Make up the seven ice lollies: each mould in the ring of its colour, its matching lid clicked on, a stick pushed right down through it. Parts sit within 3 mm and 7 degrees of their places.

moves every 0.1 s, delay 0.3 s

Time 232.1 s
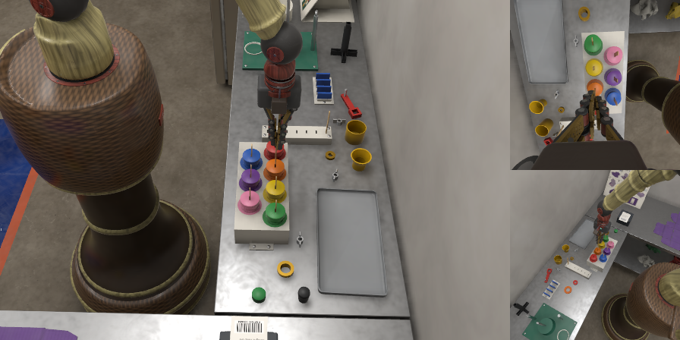C552 R510725446500600500400500504001e450573468

hold
R500500501
hold
hold
R499498501
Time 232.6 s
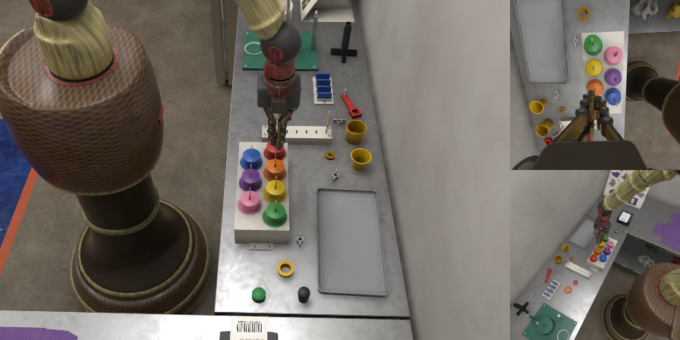C552 R510725446500600500400500504001e450573468

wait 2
R499500500
R499502500
R499504501
R499505501
R498505501
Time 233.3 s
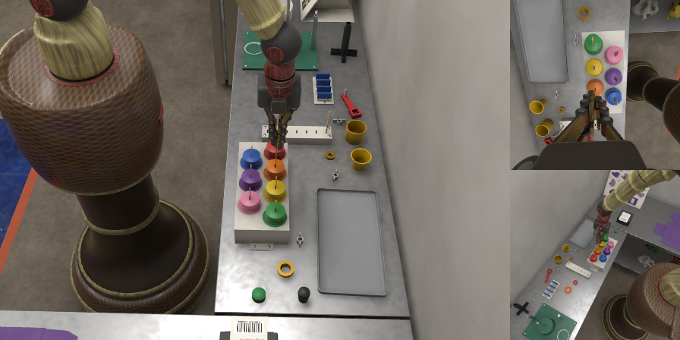C552 R510726446500600500400500504001e451573468

R498505500
R499504500
R499504500
R499504500
hold
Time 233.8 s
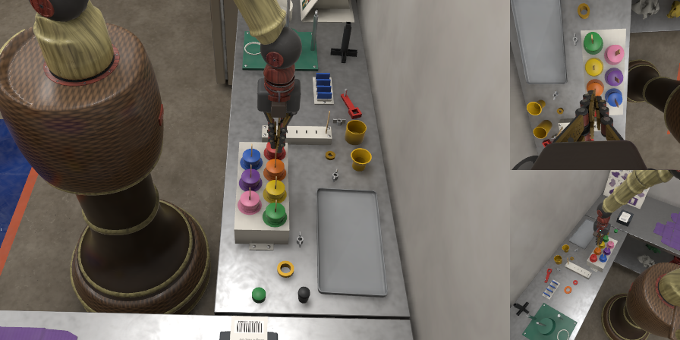C552 R510729446500600500400500504001e452575468

hold
hold
R499505501
R499511501
R499519501
R499524500
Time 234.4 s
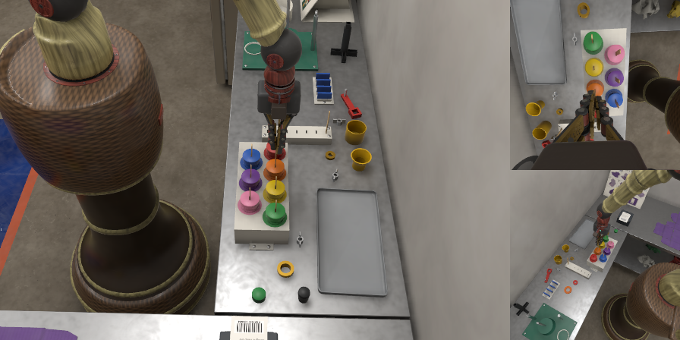C552 R510730446500600500400500504001e453575467

R499528501
R499528501
R499525501
R499519500
R498513500
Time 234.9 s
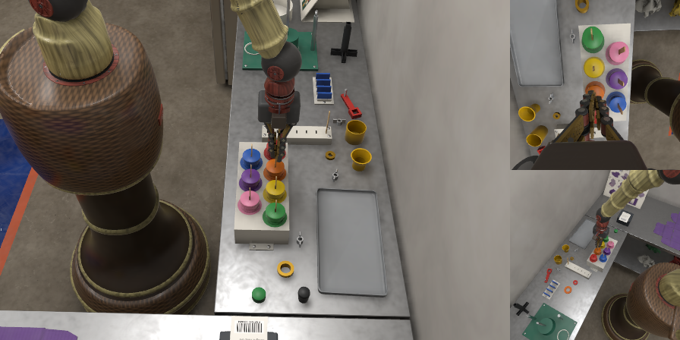C552 R510739446499600500400499504001e458581466

R498509500
hold
hold
R499503501500500500510
R499500501500500500507
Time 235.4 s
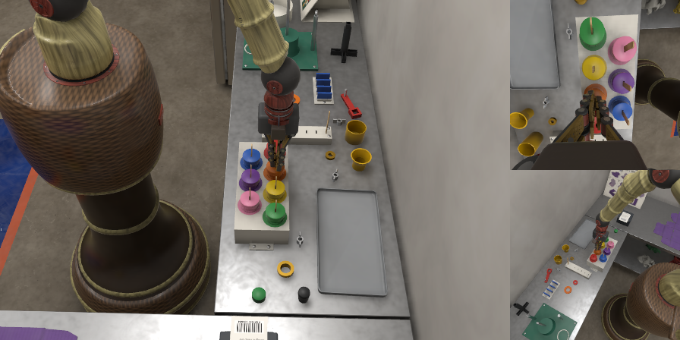C552 R510746446500600500400500504001e462586464

hold
hold
hold
R498497500
hold
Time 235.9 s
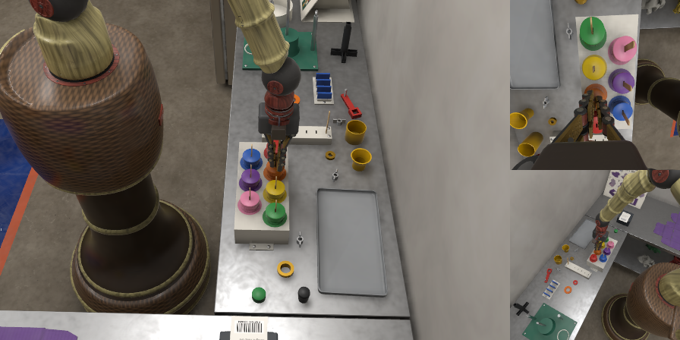C552 R511747446499600500400499504008e462586464

hold
hold
R499493500
R499486501
R500476501
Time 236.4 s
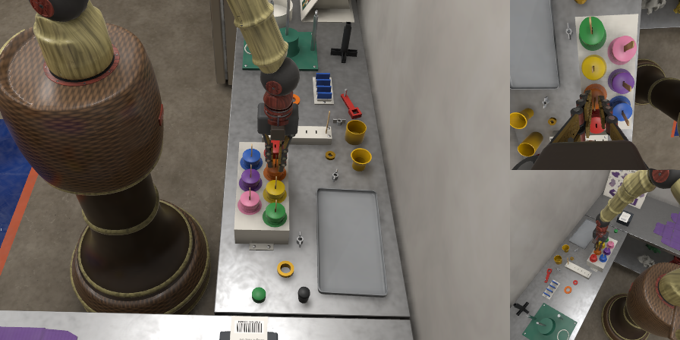C552 R510747446500600500400500504013e462586464

R501469504
R510470513
R520477524501500500500
R529486534
R533492538502500500500
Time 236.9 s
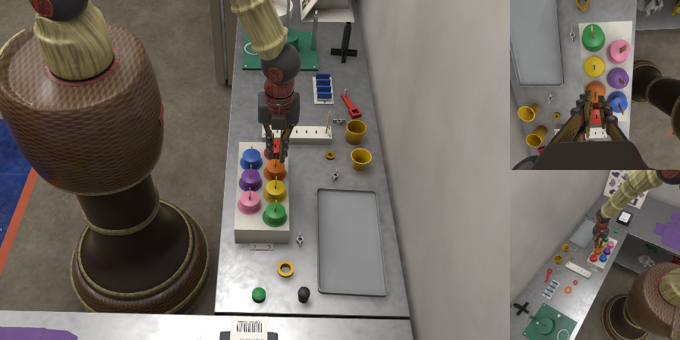C552 R511737447500600500400500504013e457581466

R534496540
R533497539502500499500
R533499539
R533500539502500499500
R532504538502500500500
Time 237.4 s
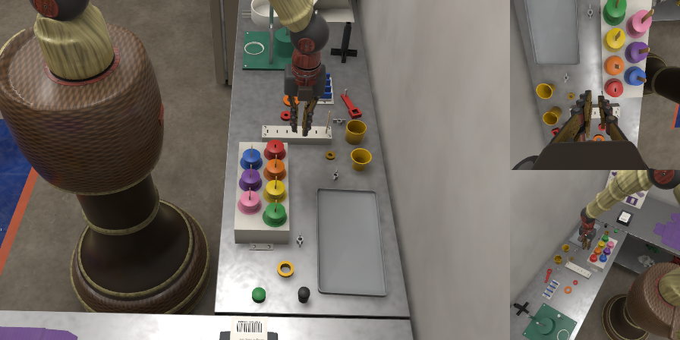C552 R528732465500600502400500504013e462580475

R531507535
R525511529502500499500
R517514521
R508513510
R502510502
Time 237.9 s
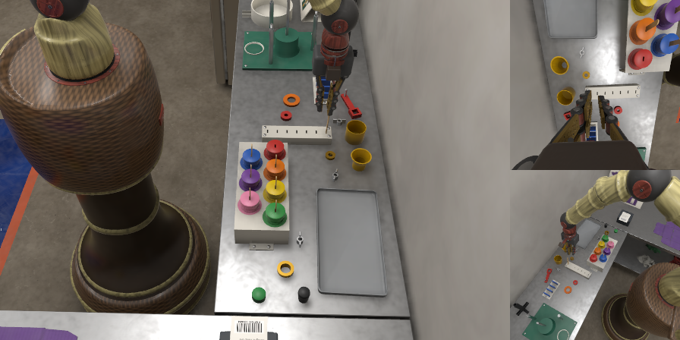C552 R545734484499600504400499504013e472587485

hold
hold
hold
hold
hold
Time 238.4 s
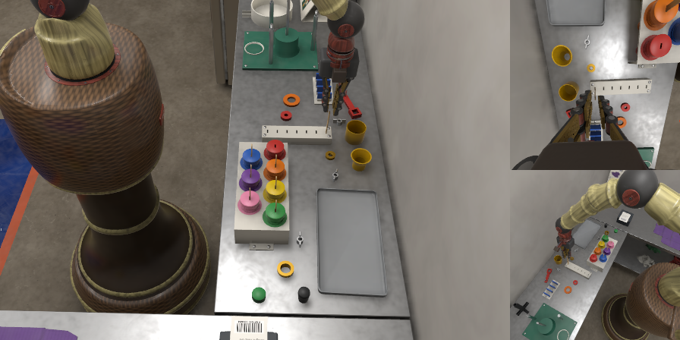C552 R549740488500600505400500504013e476593488

R499499499
hold
hold
R499498498
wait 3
R498503500
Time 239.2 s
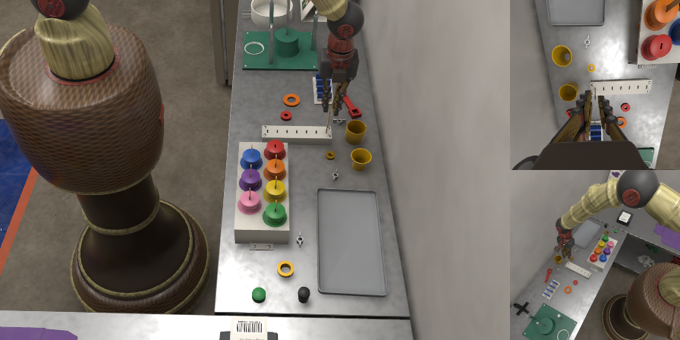C552 R549740488501600505400500504013e476593488

R498507500
R498513500
R499516500
R499518500
R499515500500501500487
R499510500
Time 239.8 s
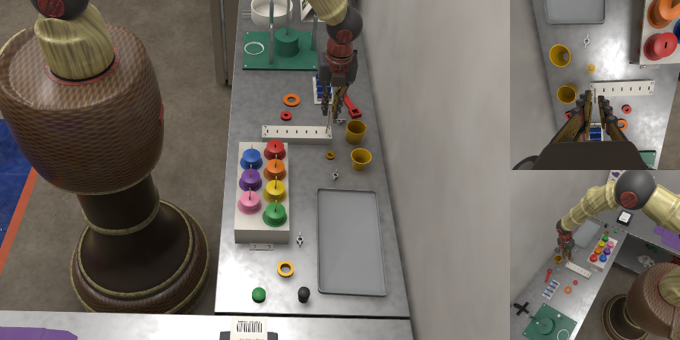C552 R549744488500600505400500504013e478595487

R499504500
R498501499
R498499499
hold
hold
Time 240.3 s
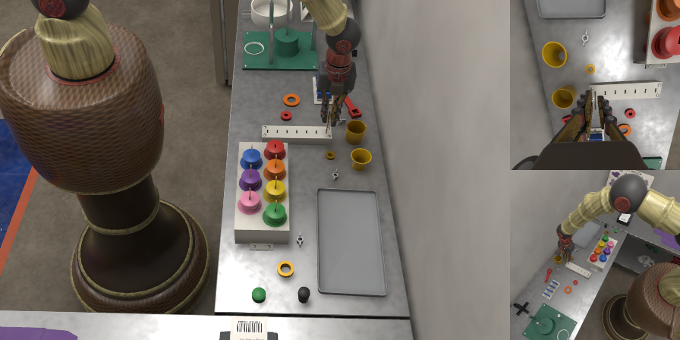C552 R549750489500600505400500504008e481600488

hold
hold
R499492499
R499486499
R498477498
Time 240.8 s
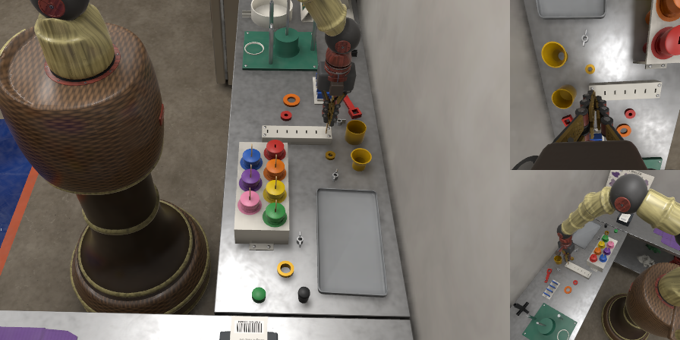C552 R549751489500600505400500504001e481600488

R495472496
R487466489
R476466482
R466468476499500501500
R461471473498500501500
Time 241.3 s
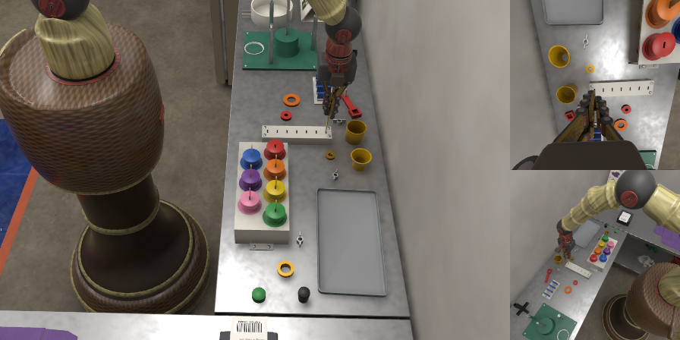C552 R548741488501600505400500504001e477595487

R459475471498500501500
R459477470498500501500
R458481470
R459485471498500501500
R464493475
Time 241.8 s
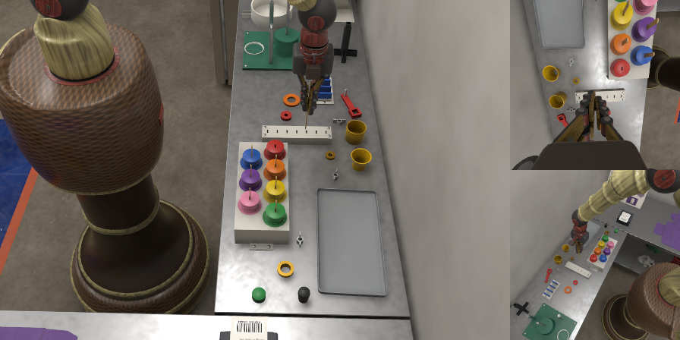C552 R529727475501600503400501504001e462579482

R472501481498500501500
R483508489
R493510496
R499506499
hold
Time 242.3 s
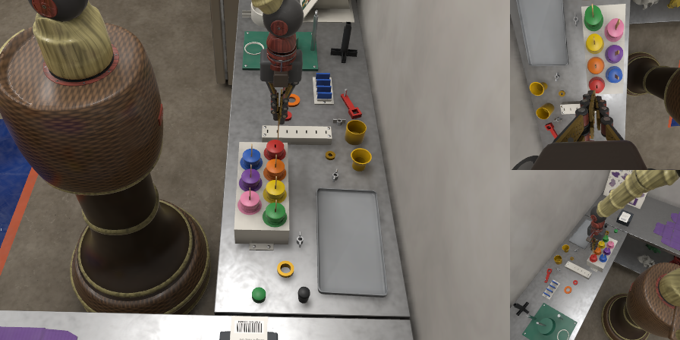C552 R511723463500600501400500505001e449570477

hold
hold
hold
hold
hold
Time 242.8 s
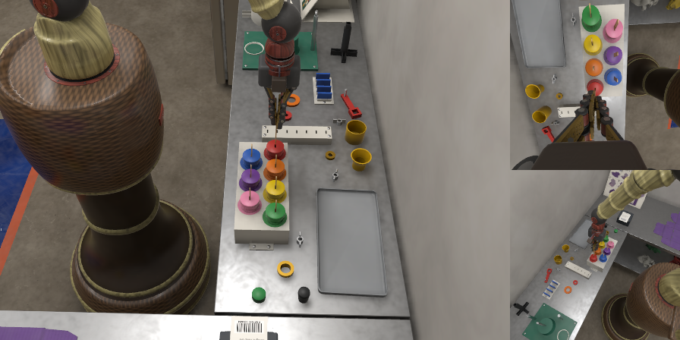C552 R511725463500600500400500505001e450571477

hold
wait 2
R499500501
R499502501
R499504500
R499504500500499499500
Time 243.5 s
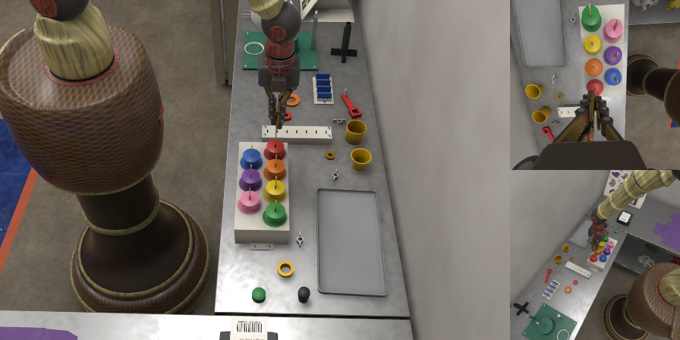C552 R511725463500600500400500505001e450571477

R499505500
R499505500
R499505500
R499504500
hold
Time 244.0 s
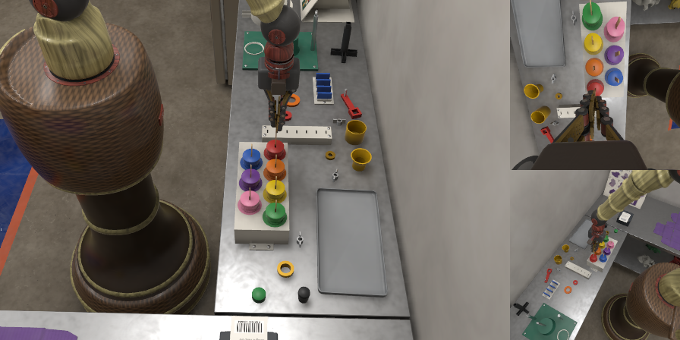C552 R511728463500600500400500504001e452573477

hold
R499507500
R499513500
R498521500
R499525501
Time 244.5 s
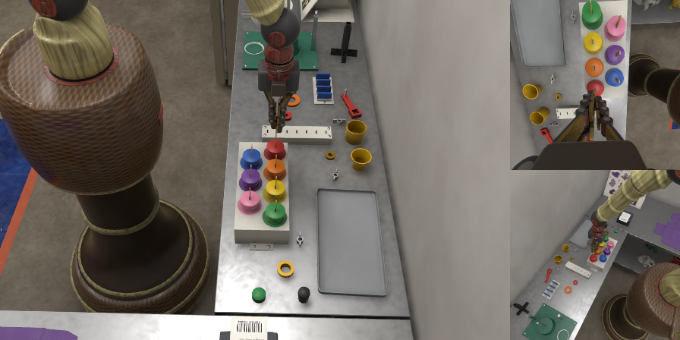C552 R511729463500600500400500504001e453574476

R498528501
R498528501
R498525501
R499520500
R499514500
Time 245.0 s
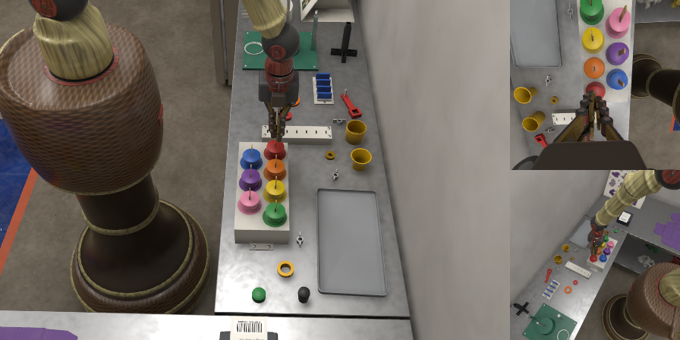C552 R511739463500600500400500504001e458580475

R499509501
hold
R498506501
hold
hold
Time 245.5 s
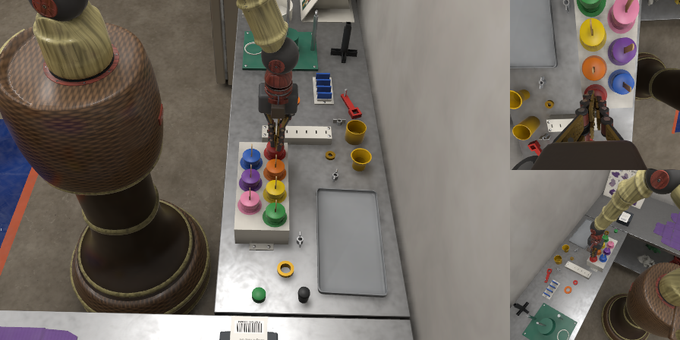C552 R511746463500600500400500504001e463585474

R499504500
R499502500500500500510
R498500500500500500507
R498499501
hold
hold
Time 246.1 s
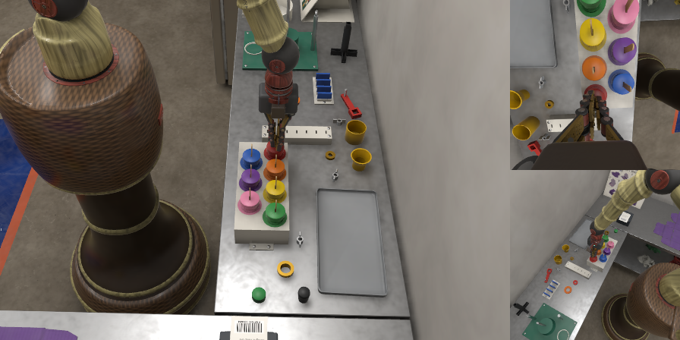C552 R511746463499600500400499504001e463585474

hold
hold
hold
hold
R499494499
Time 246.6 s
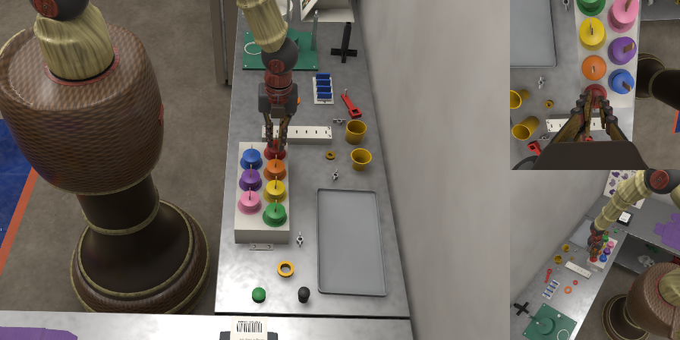C552 R511746463500600500400500504013e463585474

R499487500500500500537
R499476500
R499467500
R500459500
R499456500
R500460500
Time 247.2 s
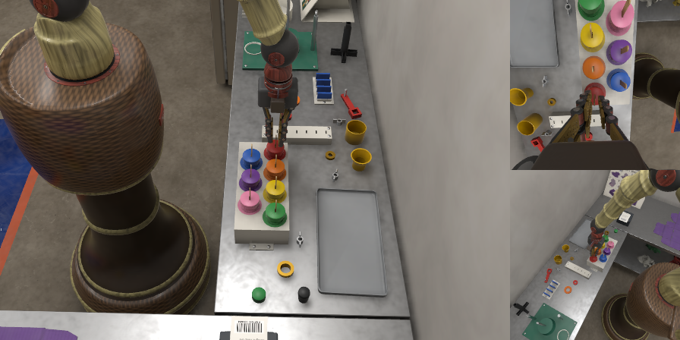C552 R511742463500600500400500504014e460581475

R500468500
R500478500
R499486499
R499493499
hold
